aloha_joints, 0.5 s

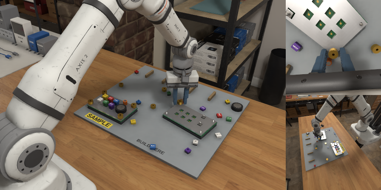R joints 2 45 92 0 43 136, 652 -26 900, 1 0 -100, -67 74 -1, 27. Torso joints 539. Base. Camera -94 -450 1508, 64 52 -57, 63 -78 0
[0.042, 0.783, 1.601, -0.005, 0.749, 2.368, 0.25, 0.539, 0.000, 0.000, 0.000]

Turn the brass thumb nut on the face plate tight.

[0.046, 0.784, 1.598, 0.011, 0.752, 1.191, 0.25, 0.539, 0.000, 0.000, 0.000]
